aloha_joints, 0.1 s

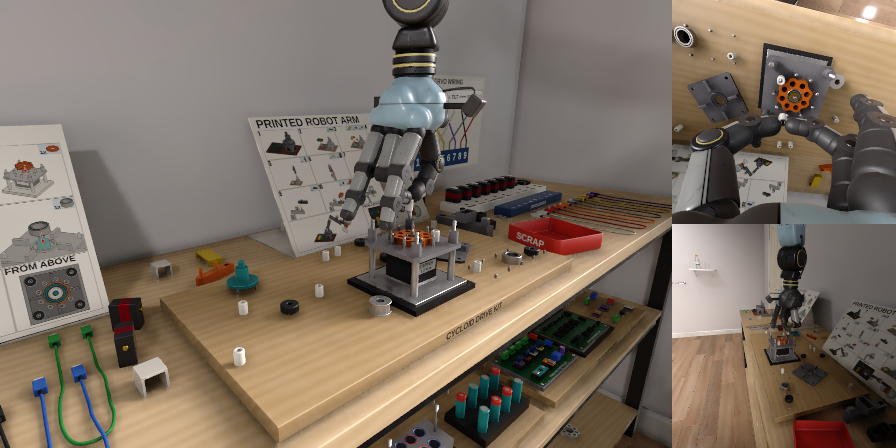R joints -32 58 1 115 -5 7 -65, 516 301 150, -1 0 -100, -23 97 1, 4, tips 0 -16 158, 30 95 176, 0 11 160, -30 104 173. Torso joints 859. Camera 73 726 293, 80 -53 -29, -55 -83 -1
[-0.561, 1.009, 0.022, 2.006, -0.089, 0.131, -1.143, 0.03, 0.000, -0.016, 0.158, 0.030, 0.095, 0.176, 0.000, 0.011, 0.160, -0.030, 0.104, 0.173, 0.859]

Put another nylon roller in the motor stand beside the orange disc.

[-0.553, 1.031, 0.015, 2.004, -0.084, 0.110, -1.133, 0.00, 0.000, -0.008, 0.154, 0.030, 0.095, 0.177, 0.000, 0.000, 0.154, -0.030, 0.108, 0.170, 0.859]
